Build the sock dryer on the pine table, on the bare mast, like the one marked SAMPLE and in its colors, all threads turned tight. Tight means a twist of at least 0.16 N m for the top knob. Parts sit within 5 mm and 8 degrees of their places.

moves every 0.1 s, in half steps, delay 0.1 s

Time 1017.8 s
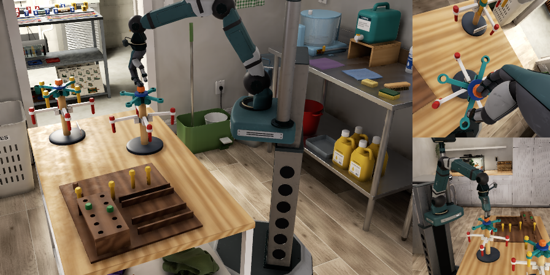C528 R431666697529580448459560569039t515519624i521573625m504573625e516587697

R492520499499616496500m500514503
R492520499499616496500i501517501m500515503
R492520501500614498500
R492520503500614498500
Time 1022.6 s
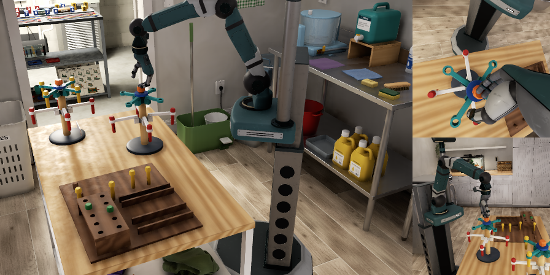C528 R427667704456580541558560445035t515519624i521569624m504569623e517587693

R503512506500618500500i500508502m500507503
R505512505500618500500i500510502m500508503
R505512503500620500500i500511502m501509503
R507514503500622500500m501510503
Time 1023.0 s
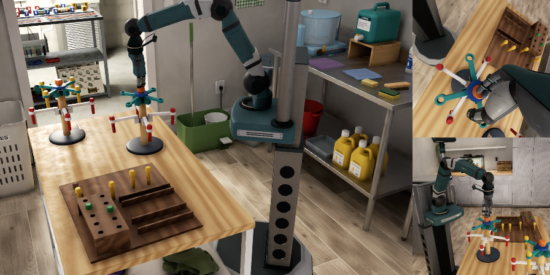C528 R430667704502580560498560420035t515519624i521569625m504570624e512589694

R506514501500622500500i501512501m501510503
R508514499500622498500i501513502m500511504
R506516497500622498500i501514501m500511504
R505516495500622498500i501514501m500512504
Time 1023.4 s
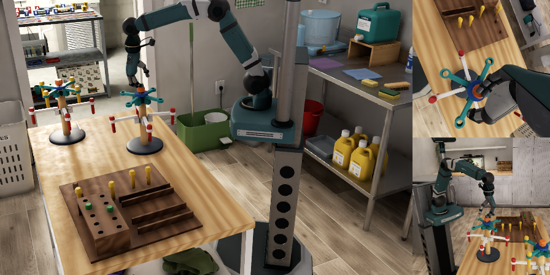C528 R432667703547580537437560451037t515519624i521570625m505571624e511590695

R503516493500620498500i501515501
R503516493499620496500i500516501m500513504
R501516492499622496500m500513504
R499518492499622496500i500516501m499514503
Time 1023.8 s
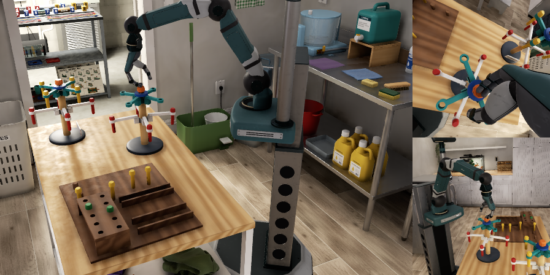C528 R433666699558581488421559516038t515519624i521572625m504572625e512589696

R497518494499620496500
R495518495499618496500i501516501
R493518495499618496500i501516501m500514503
R493518497499618496500i501517501m500515503
